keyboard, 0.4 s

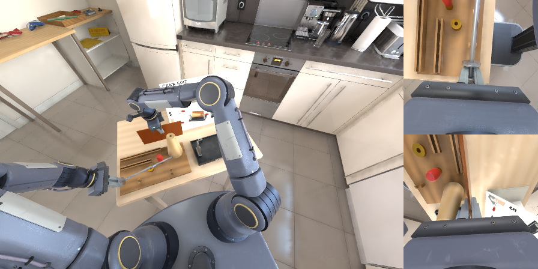R -210 577 443, 13 99 9, -33 -4 94, 4. L -372 649 195, 43 89 15, 32 0 -95, 9. Base. Camera 1474, 0 81 59, 100 0 0

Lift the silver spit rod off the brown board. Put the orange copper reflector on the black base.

R> d93 r2 w34 k1 x4 L> a19 r2 s5 i4 l11 x9
